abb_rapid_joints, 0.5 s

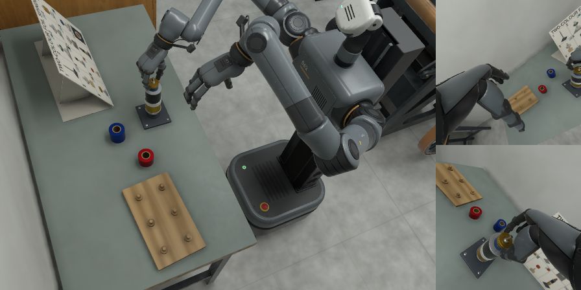R joints 78 91 -73 117 85 -51 31, 600 -253 985, 0 2 -100, 94 34 1, 22, tips 14 21 124, 26 73 125, 6 45 63, -13 42 57. L joints 110 49 -54 79 -101 103 -128, 534 13 1235, 0 0 -100, -100 0 0, 96, tips 17 13 122, 29 -106 123, 6 -107 125, -18 -107 121. Torso joints 559. Base. Camera 880 561 2058, -31 -40 -86, -90 41 14
T_ROB_R: MoveAbsJ [78.4,90.7,-73.0,117.5,84.8,-50.9,30.8], vmax, fine, tool0;
T_ROB_R: g_MoveTo 21.6;
T_ROB_R: Set_thumb [14.2,20.9,123.5];
T_ROB_R: Set_index [25.9,73.1,125.3];
T_ROB_R: Set_middle [5.6,44.9,63.2];
T_ROB_R: Set_ring [-13.5,42.3,56.8];
T_ROB_L: MoveAbsJ [109.6,49.4,-54.0,79.4,-100.6,102.5,-128.2], vmax, fine, tool0;
T_ROB_L: g_MoveTo 96.0;
T_ROB_L: Set_thumb [16.9,12.6,122.0];
T_ROB_L: Set_index [29.1,-106.0,123.5];
T_ROB_L: Set_middle [5.6,-106.9,124.6];
T_ROB_L: Set_ring [-18.0,-107.0,121.0];
Set_torso [558.7];
Set_base [0.0,0.0,0.0];

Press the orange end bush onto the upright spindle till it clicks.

T_ROB_R: MoveAbsJ [79.6,92.2,-71.4,117.3,87.9,-52.9,29.1], vmax, fine, tool0;
T_ROB_R: g_MoveTo 32.2;
T_ROB_R: Set_thumb [15.7,12.6,123.5];
T_ROB_R: Set_index [26.2,79.7,125.3];
T_ROB_R: Set_middle [5.6,43.5,74.5];
T_ROB_R: Set_ring [-13.3,40.1,65.3];
Set_base [0.0,0.1,0.0];
